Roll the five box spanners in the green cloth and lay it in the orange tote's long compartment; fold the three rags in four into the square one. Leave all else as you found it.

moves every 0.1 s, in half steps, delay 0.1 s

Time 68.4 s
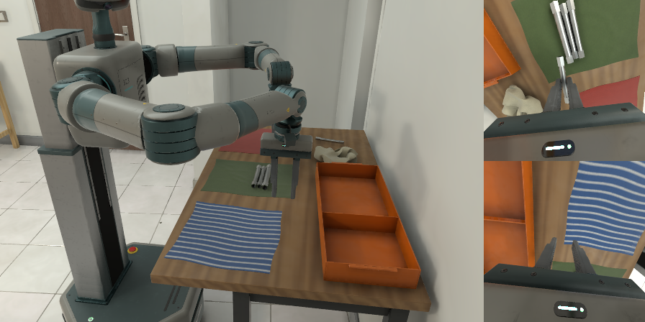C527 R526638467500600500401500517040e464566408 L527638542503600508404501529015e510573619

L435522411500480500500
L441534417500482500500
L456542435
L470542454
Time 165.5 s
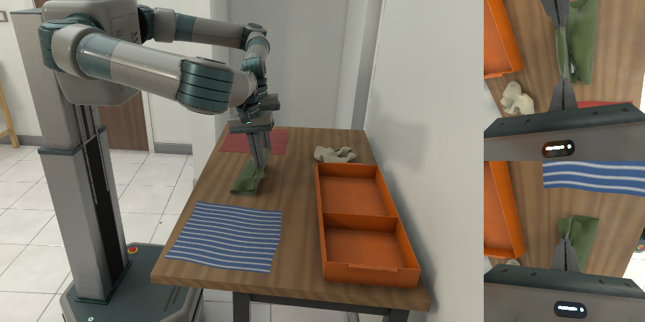C527 R511637510522597504405520525002e478549427 L518636543520598492403521515002e506558632

R472504503497500480500 L470506505497500480500
R470504505497500478500 L470506505497500478500
R470506505497500478500 L470508505497500480500
R470508505497498480500 L472508503497500480500e498516499
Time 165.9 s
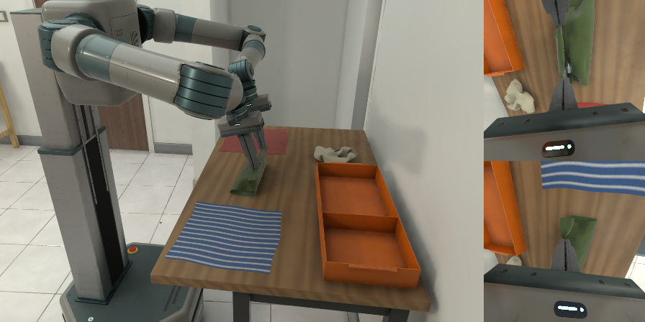C527 R507638510533594503408531525002e478552427 L514637543531595490406532514002e505561633

R472510505497500480500 L472512503498500482500
R472512505498500482500 L472512503498502482500
R472514505496500482500 L472514503498500482500
R472512505496500482500 L472514505498500482500
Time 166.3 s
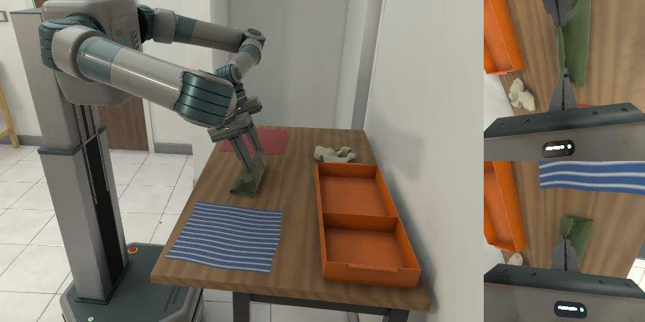C527 R503640511542591502412540524002e478557428 L510639544540591489410541514002e504564633

R472514505496500484500 L472516505498500482500
R472516505498500484500 L474516504498500482500
R474516504498500484500 L474516502498500484500
R474518504498500484500 L476518502498500484500
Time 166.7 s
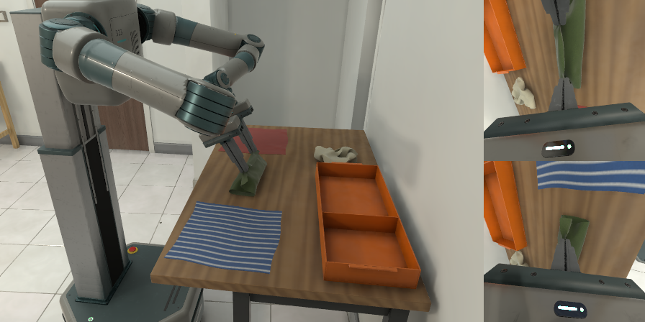C527 R499642512550587500416548524002e478563431 L506642545548587487414549514002e503570631

R476518504498500484500e501536520 L476518502498500484500
R476520504498500484500 L476520504498500484500
R478520503498500484500 L478522503496500484500
R476520504496500484500 L478522503496500484500e491532488
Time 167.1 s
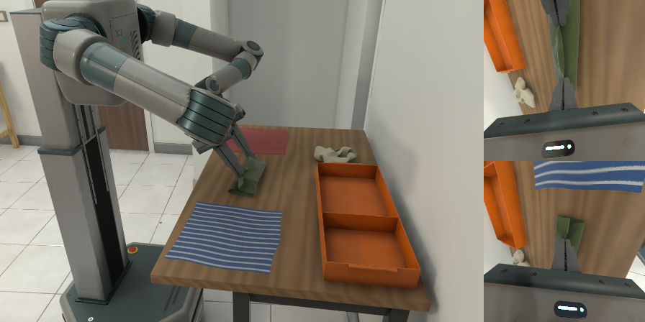C527 R495645512557582500420555523002e478569434 L503645545555582486419557513002e502576629

R478520503496500484500 L478524501496500484500e502510475
R479520505496500484500 L480520501499500486500e516484455
R482518504499500488500 L482518500499500488500e529458440
R484514502500500490500 L486514501500500492500e534442434
